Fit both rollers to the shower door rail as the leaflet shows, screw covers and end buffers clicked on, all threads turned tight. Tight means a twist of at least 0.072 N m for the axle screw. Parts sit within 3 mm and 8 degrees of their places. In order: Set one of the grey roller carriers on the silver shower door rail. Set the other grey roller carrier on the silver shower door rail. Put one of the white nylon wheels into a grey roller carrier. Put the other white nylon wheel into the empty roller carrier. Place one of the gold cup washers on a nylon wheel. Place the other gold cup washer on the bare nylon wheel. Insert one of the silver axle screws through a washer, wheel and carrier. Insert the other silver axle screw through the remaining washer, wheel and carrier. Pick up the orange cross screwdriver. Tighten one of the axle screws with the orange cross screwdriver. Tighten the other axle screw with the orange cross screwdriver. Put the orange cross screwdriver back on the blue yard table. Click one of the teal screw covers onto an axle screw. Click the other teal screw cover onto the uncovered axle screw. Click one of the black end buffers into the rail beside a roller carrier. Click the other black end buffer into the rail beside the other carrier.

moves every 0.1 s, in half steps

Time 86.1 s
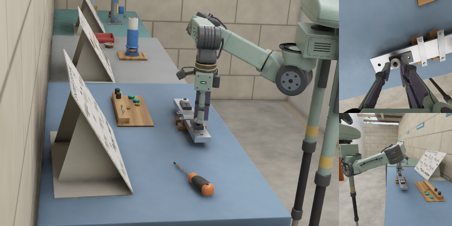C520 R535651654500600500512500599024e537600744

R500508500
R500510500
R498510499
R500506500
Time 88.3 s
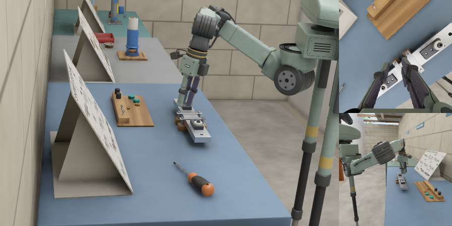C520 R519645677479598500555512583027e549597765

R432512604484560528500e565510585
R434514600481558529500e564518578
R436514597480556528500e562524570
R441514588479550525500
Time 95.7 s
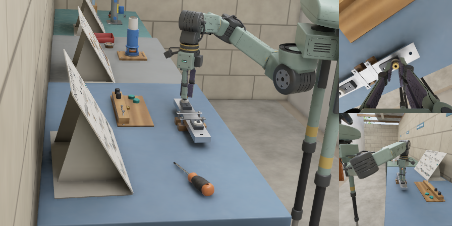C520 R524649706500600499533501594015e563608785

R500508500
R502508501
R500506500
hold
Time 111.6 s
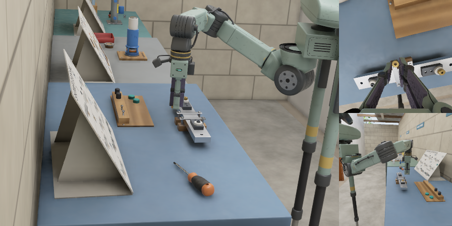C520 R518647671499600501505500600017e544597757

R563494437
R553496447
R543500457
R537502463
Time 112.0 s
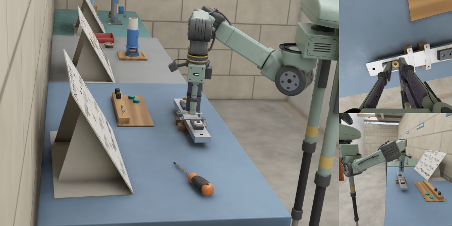C520 R529646660500600501505500600017e541596749

R533504466e484512472
R524510477e480528479
R514514487e482530487
R506510494
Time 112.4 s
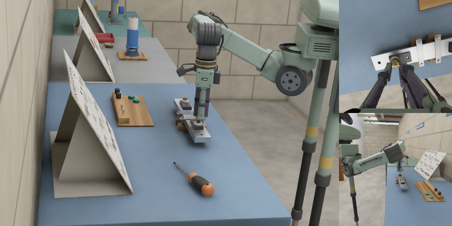C520 R535648655500600500505500600017e537599744

hold
hold
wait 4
R500502500
R498504499
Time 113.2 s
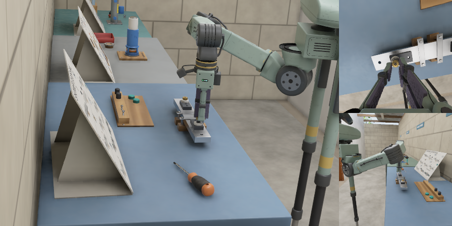C520 R535649654500600500505500600017e537600744

R498506499
R498506499
R500508500
R500508500
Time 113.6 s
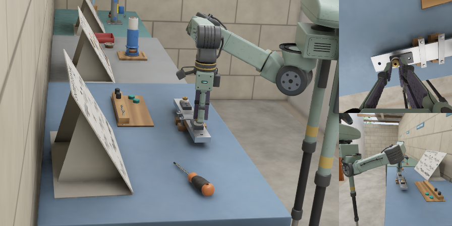C520 R535650654500600500505500600017e537601744

hold
R500500500
hold
hold
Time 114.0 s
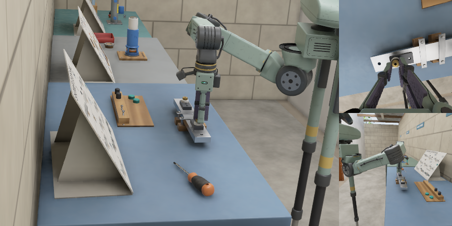C520 R535650654500600500505500600017e537601744

hold
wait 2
R500500500500500500510
hold
hold
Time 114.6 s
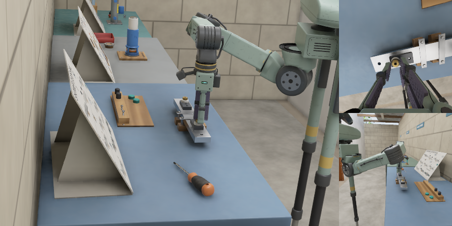C520 R535650654500600500505500600026e537601744

hold
R499492502
R496478502
R485470510500498504500
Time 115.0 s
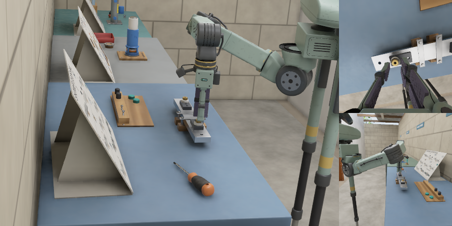C520 R534647655500600500505500600027e537600744

R465474526498496512500
R439484546495492520500
R417496561496490528500
R406506569497490533492
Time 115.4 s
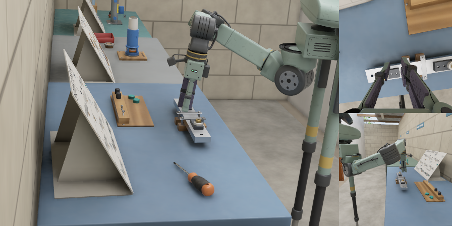C520 R523645663486599497500503600027e541599753

R401512573497490533500
R399514576498488536500
R400516575498488536500e533538572
R406518569499490534500
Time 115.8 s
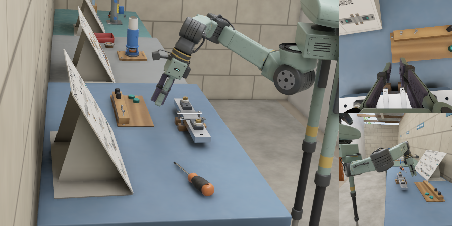C520 R502647678463593493491503600019e548605768

R412518565499492530500
R425516556500492528500
R439514546501494523500
R454510532499496518500
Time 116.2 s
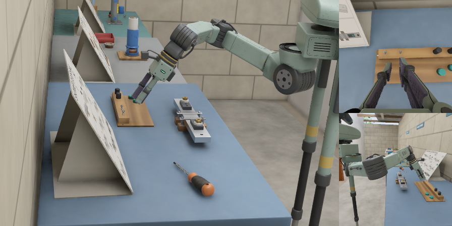C520 R484651691445583491484501599019e554612778

R468508523500496512500
R480504514501498507500
hold
hold
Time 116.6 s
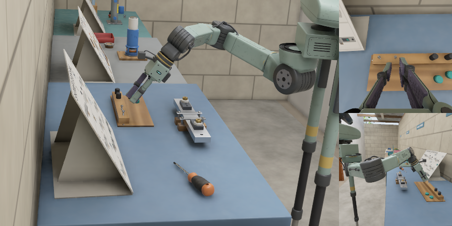C520 R481652694442581490483500599019e556614781

hold
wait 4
R494502499501500489500
R487502499505500475500
R480502498507500463500
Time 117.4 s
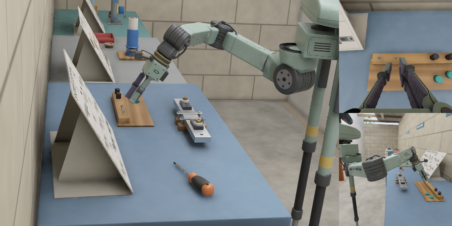C520 R479652694449585491483500599019e553613778

R480502495509500457500
R480502495507500456500
R483502497507500460500
R488502498506500469500
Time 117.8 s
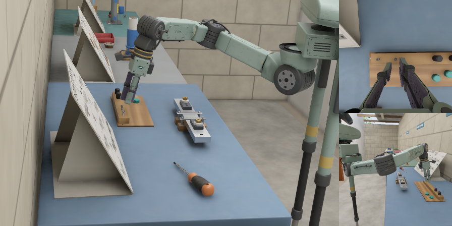C520 R476652693474597495483500599019e544610765

R490500497505500475500
R490502497505500480500
R491504500504500481500
R492508498502500485500
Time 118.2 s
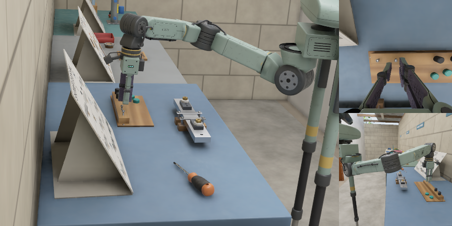C520 R474653692493600499483500599019e539610756

R494512499501500489500
R497516501501500494500
R500518500
R500512500
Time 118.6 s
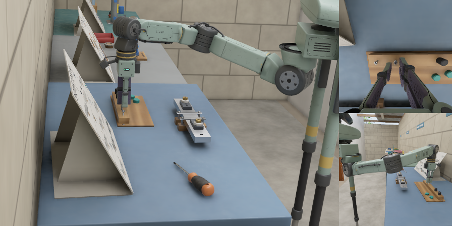C520 R473656692500600500483500599019e537612754

hold
hold
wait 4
R499502502
R499502502500500500481
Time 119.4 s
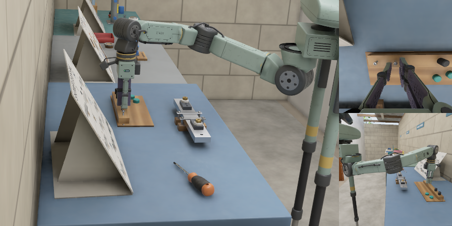C520 R473657693500600500483500599019e537612754

hold
hold
hold
hold
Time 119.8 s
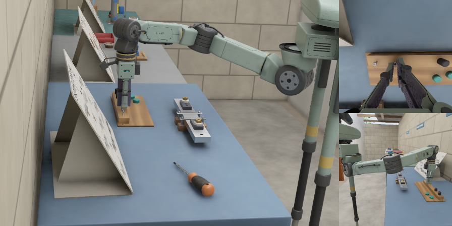C520 R473657693500600500483500599008e537612754

hold
hold
hold
R500496500
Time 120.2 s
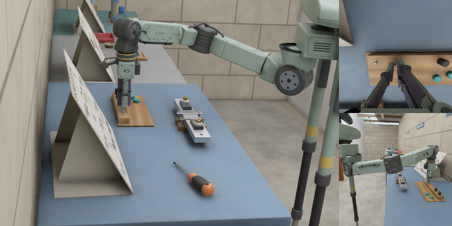C520 R473657693500600500483500599008e537612754

R500478500
R502458501
R520448505
R544448511
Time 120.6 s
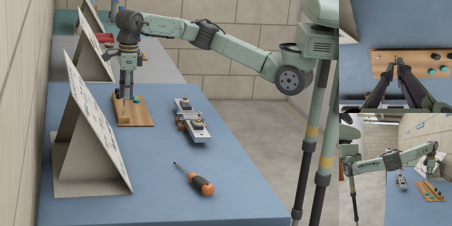C520 R474649693500600500483500599008e538608754

R574454519
R598460526
R610470528e548488569
R614476530e550494565
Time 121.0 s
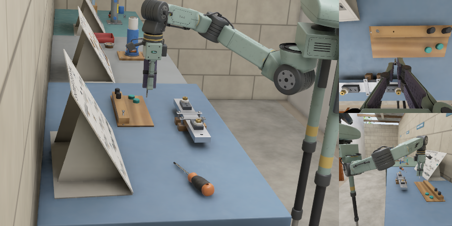C520 R493641698499600500483500599008e547604767

R608482529
R598486526
R585490521
R572496518
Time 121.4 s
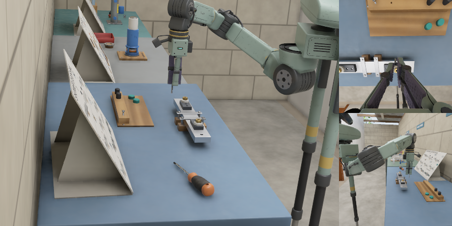C520 R514638703499600500483500599008e558602778

R560500516
R548504513
R535510508
R520514505
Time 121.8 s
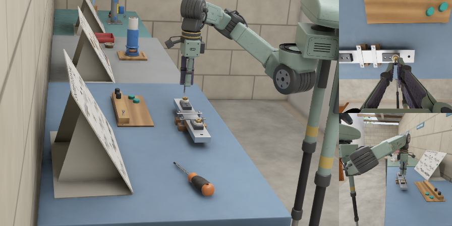C520 R525639706500600500483500599008e564603784

R508510502501500498500
hold
hold
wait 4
R500502500
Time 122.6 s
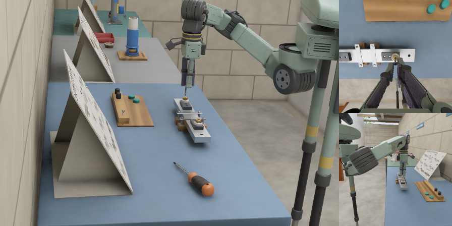C520 R525640706500600500483500599008e564603784

R500504500
R500508500
R500510500
R500510500
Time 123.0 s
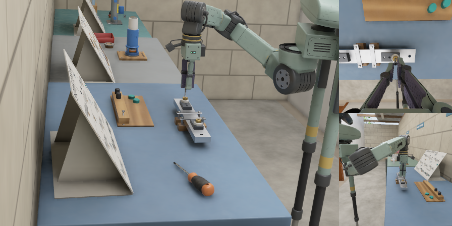C520 R525641706500600500483500599008e564604784

R500512500
R500512500
R500512500
R500510500
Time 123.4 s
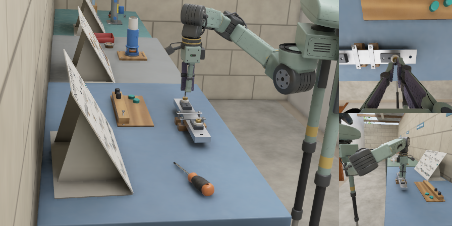C520 R525644706500600500483500599008e564605785

R500510500
R500510500
R500512500
R500512500
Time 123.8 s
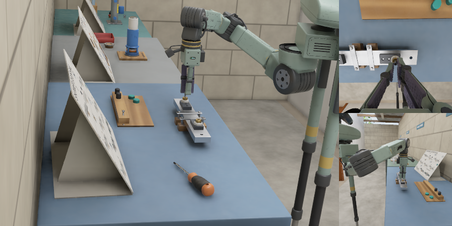C520 R525646706500600500483500599008e564606785

R500512500
R500510500
R500510500
R500508500
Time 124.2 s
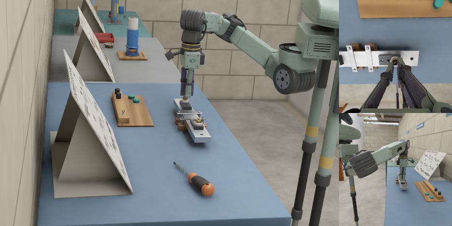C520 R525648706500600500483500599008e564607785

hold
hold
hold
R500500500500500500510
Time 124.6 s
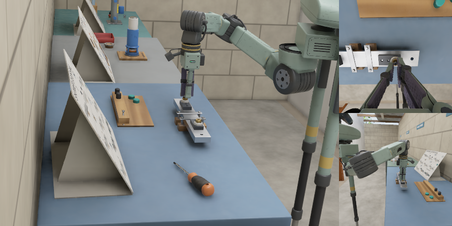C520 R525649706500600500483500599008e564607786

hold
hold
hold
R498492499
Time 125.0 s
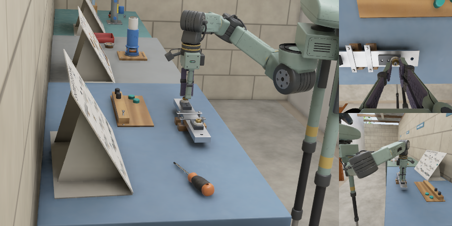C520 R525649706500600500483500599018e564607785

R497478498499500502500
R484472491498498508500
R465478480496498516500e486498488
R441492466495496525500
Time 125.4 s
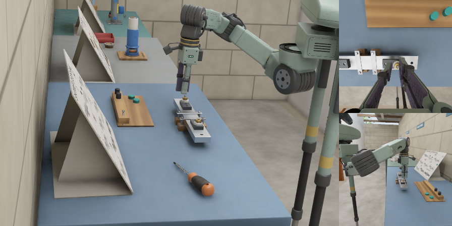C520 R520644703493600498482501598018e562606784

R419504456493496533500
R406514447491494541500
R401520444490494542500
R404522446490494542500
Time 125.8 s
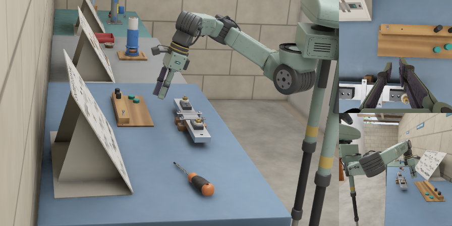C520 R500647692466594491478501597018e557608780

R415522452492496539500
R430520461493496533500
R443516467494496527500
R457514475495498520500
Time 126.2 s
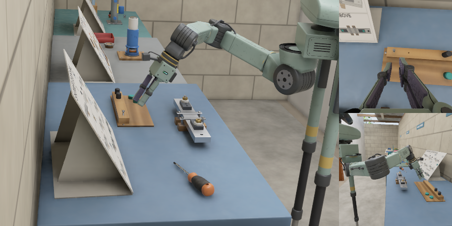C520 R486651684448584486475500597018e552612776

R470510483496500516500
R483506490497500510500
hold
hold
hold
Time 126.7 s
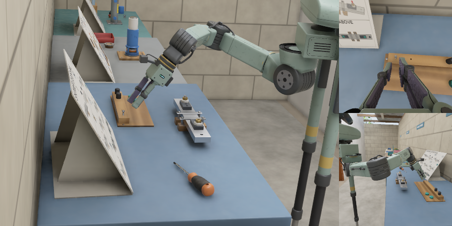C520 R483652682443581485475500597018e551613775

hold
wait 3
R494500499504500489500
R488502498507500476500
R481502494509500464500
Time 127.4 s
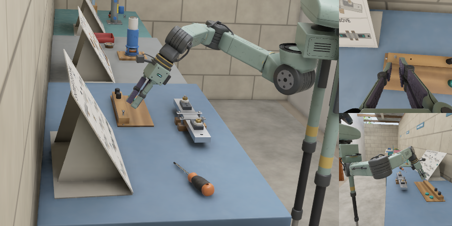C520 R482652682450586487475500597018e548612772

R478502494511500456500
R480500495511500456500
R484502496510500462500
R487500495508500470500
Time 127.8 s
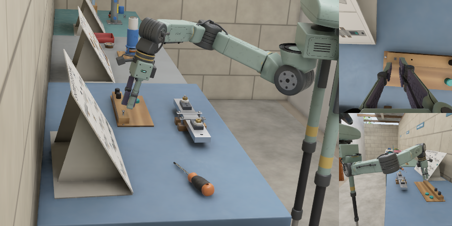C520 R478652681478597494475501597018e540610759

R489502496507500476500
R490504497506500481500
R492504498505500482500
R492508498504500484500
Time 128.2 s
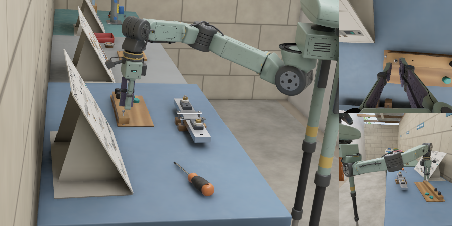C520 R476653680493600498475500597018e536610750

R494512499504500489500
R496516500
R497518501501500498500
hold
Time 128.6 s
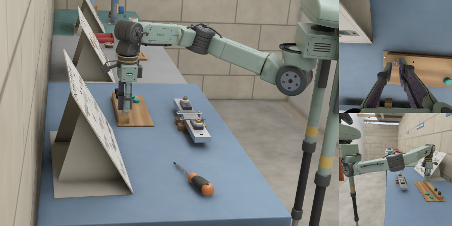C520 R475656680500600500475500597018e534611746

hold
hold
R500500500
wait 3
R500500500500500500482
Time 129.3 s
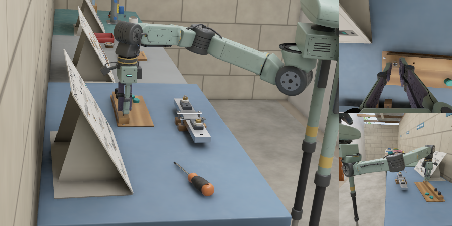C520 R475656680500600500475500597018e534611746

hold
hold
hold
hold
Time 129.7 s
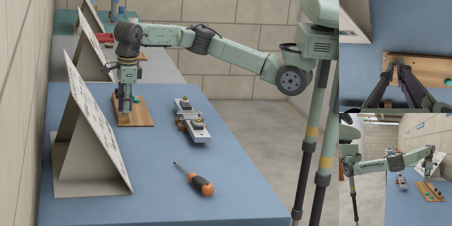C520 R475657680500600500475500597008e534611746

hold
hold
hold
R500490500
